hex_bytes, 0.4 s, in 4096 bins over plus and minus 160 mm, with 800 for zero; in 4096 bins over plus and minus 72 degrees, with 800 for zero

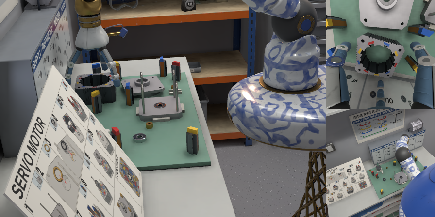R -214 507 1290, 0 100 0, -18 0 -98, 142, tips 0 -80 147, 70 40 146, -70 40 147. Base. Camera 583, -2 43 90, 100 5 0

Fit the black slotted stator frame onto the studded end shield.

7FB7FB8C2800800800000800800800800800800800800800800800800
